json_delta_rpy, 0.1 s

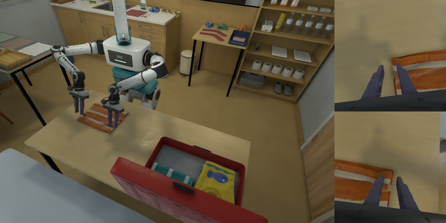R 518 -140 59, 38 0 -93, 0 -100 0, 34. L 525 151 57, 34 0 -94, 0 -100 0, 34. Base. Camera 1143 788 968, -68 -27 -69, -40 92 3

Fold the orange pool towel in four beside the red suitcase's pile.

{"right": {"position": {"x": -4.8, "y": 0.2, "z": 12.1}, "rotation": {"roll": 0.1, "pitch": 1.3, "yaw": 0.0}, "grip": 0.29}, "left": {"position": {"x": 1.2, "y": -2.9, "z": 12.7}, "rotation": {"roll": 0.0, "pitch": 1.5, "yaw": 0.0}, "grip": 0.29}}
